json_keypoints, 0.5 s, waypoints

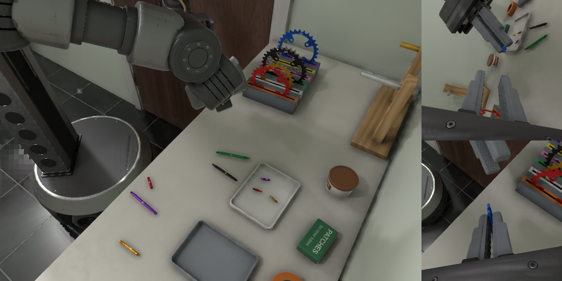R 572 -385 118, 10 66 -74, 95 15 26, 5. L 575 -301 134, 42 -89 -17, -24 8 -97, 20. Camera 527 -906 594, 3 63 -78, 100 -8 -3
{"right": {"points": [560.2, -464.9, 207.0, 560.0, -387.0, 114.7, 583.9, -383.2, 121.4]}, "left": {"points": [524.7, -193.4, 154.3, 570.0, -299.0, 114.3, 579.5, -302.1, 153.1]}}

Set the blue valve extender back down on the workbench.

{"right": {"points": [508.8, -467.1, 213.1, 524.2, -421.2, 102.9, 539.0, -434.6, 101.1]}, "left": {"points": [518.8, -186.9, 160.0, 551.1, -300.6, 131.2, 586.2, -287.1, 145.2]}}
